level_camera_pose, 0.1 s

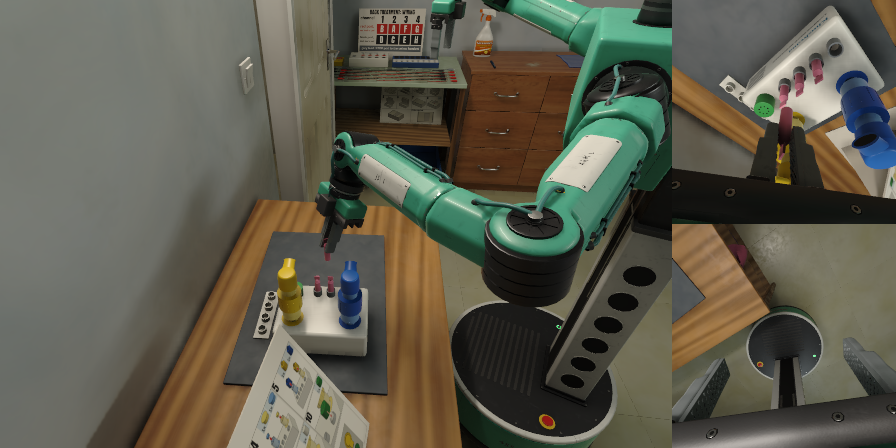R 280 288 1133, 0 100 0, 48 0 88, 110. L -29 543 625, -29 94 -18, 53 0 -85, 12. Base. Camera 764, -1 62 79, 100 2 0
R570572533500600500548500588110 L493636406471594482553500415012 B500500500

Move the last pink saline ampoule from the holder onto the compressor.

L503640403467594491527500404009
